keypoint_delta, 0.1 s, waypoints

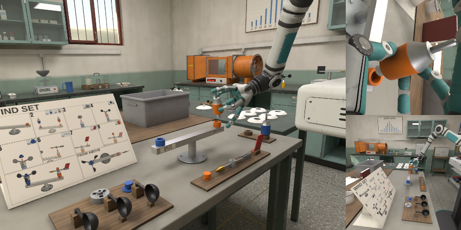R 187 185 940, -89 44 -11, -21 -20 96, 38, tips 0 -27 146, 89 -29 145, 14 23 146, -15 22 145, -89 -29 145. Base. Camera 380, -1 22 97, 100 3 0

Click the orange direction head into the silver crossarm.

R511518491475467550501481526t500540471i500500500m491464477r504468482l500500500 B501500500
